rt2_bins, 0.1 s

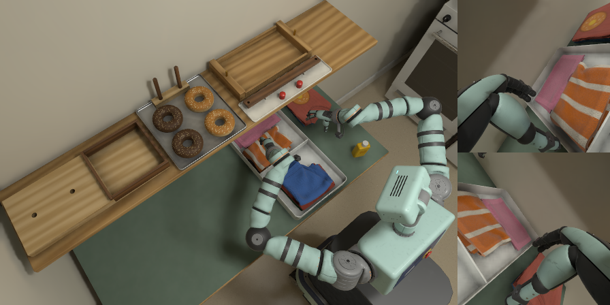R 599 -142 187, 12 2 -99, 96 24 12, 80, tips 13 -7 104, 18 86 105, 4 85 105. L 633 113 188, 13 -3 -99, -94 31 -14, 70, tips 13 2 104, 18 -81 106, 4 -80 106. Base. Camera 219 636 1473, 35 -27 -89, -62 -78 -1

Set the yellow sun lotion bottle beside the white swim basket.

0 119 119 128 128 128 138 1 128 127 128 128 128 128 128 128 128 128 128 128 128 128 128 33 128 128 128 128 128 128 128 128 128 128 128 128
